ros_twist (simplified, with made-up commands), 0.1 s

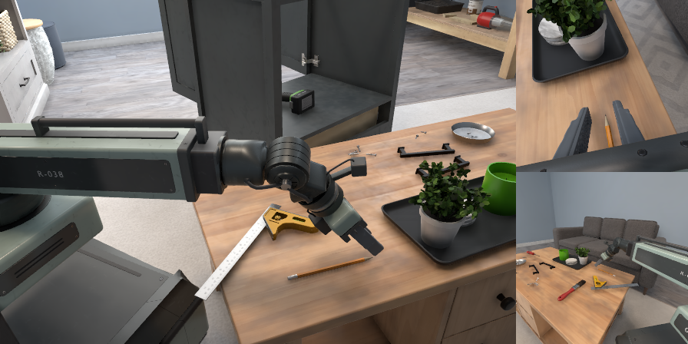R 328 -617 472, 44 -45 -78, -71 -70 0, 34. Camera -276 -731 994, 74 42 -52, 47 -88 -5

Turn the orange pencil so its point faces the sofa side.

twist: {linear: {x: -0.035, y: 0.032, z: -0.038}, angular: {x: 0.18, y: 0.17, z: -0.04}}
gripper: {position: 0.034}
